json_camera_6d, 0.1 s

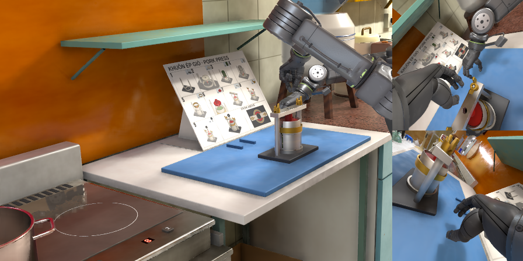R 318 -23 1890, -14 98 11, -90 -8 -43, 41, tips 12 11 105, 20 65 105, 5 65 105, -8 34 56, -18 33 50. L 315 -133 1738, 5 97 25, 37 21 -90, 11, tips -1 -30 100, 22 -52 104, 5 -56 105, -8 -34 56, -18 -33 50. Base. Camera 533, -5 -97 -24
{"right": {"position": [0.318, -0.023, 1.890], "rotation": [0.410, 0.161, -0.898, -0.901, -0.081, -0.426], "gripper": 0.041, "thumb": [0.012, 0.011, 0.105], "index": [0.020, 0.065, 0.105], "middle": [0.005, 0.065, 0.105], "ring": [-0.008, 0.034, 0.056], "little": [-0.018, 0.033, 0.050]}, "left": {"position": [0.315, -0.133, 1.738], "rotation": [0.927, -0.136, 0.349, 0.371, 0.211, -0.904], "gripper": 0.011, "thumb": [-0.001, -0.030, 0.100], "index": [0.022, -0.052, 0.104], "middle": [0.005, -0.056, 0.105], "ring": [-0.008, -0.034, 0.056], "little": [-0.018, -0.033, 0.050]}, "base": [0.000, 0.000, 0.000]}

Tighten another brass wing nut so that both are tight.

{"right": {"position": [0.323, -0.048, 1.931], "rotation": [0.237, 0.202, -0.950, -0.964, -0.073, -0.256], "gripper": 0.057, "thumb": [0.013, 0.004, 0.105], "index": [0.020, 0.074, 0.105], "middle": [0.005, 0.074, 0.105], "ring": [-0.008, 0.034, 0.056], "little": [-0.018, 0.033, 0.051]}, "left": {"position": [0.280, -0.127, 1.692], "rotation": [0.925, -0.136, 0.356, 0.378, 0.208, -0.902], "gripper": 0.016, "thumb": [0.010, -0.024, 0.104], "index": [0.020, -0.055, 0.105], "middle": [0.005, -0.056, 0.106], "ring": [-0.008, -0.034, 0.056], "little": [-0.018, -0.033, 0.051]}, "base": [0.000, 0.000, 0.000]}
